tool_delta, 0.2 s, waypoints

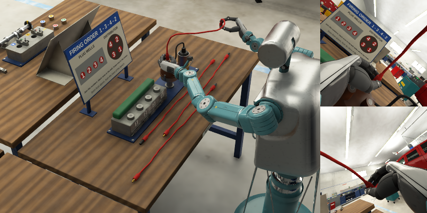R 318 1302 2309, -97 9 22, 13 -59 80, 11, tips 15 33 124, 24 60 126, 7 60 126. L 22 1369 2095, -1 10 99, 100 2 1, 11, tips 17 -34 124, 24 -61 126, 6 -60 125. Base. Camera 2339, -1 63 78, 100 1 0

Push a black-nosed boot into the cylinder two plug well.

R499500501500500500489t502527489i497487495m498484492 L485501502500500500489t502470487i497515494m499518491 B500500500
